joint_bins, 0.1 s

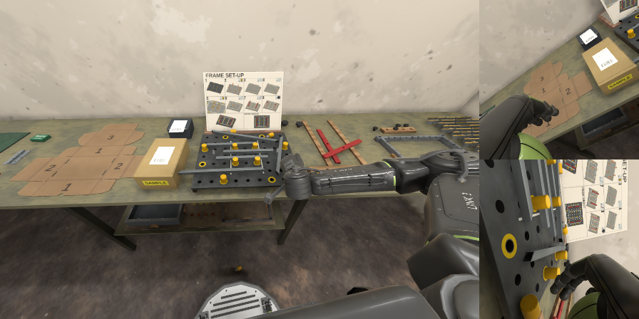R joints 81 56 -107 128 12 -93 60, 463 -302 914, 22 -65 -73, 97 18 14, 32, tips 15 24 124, 24 70 126, 6 70 125, -10 40 66, -21 39 59. L joints 74 108 -34 120 104 -86 20, 302 431 1178, 0 0 -100, -100 0 0, 96, tips 15 12 123, 21 -106 124, 4 -106 125, -13 -107 122, -28 -104 102. Torso joints 418. Base. Head -10 45. Camera 101 -14 1390, 70 -12 -71, -18 -98 0

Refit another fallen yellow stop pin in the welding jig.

128 128 128 128 128 128 128 84 128 128 128 128 128 128 128 128 128 128 128 128 128 128 128 128 128 128 128 128 128 128 255 128 128 128 128 128 128 128 128 128 128 128 128 128 128 128 128 128 128 128 128 128
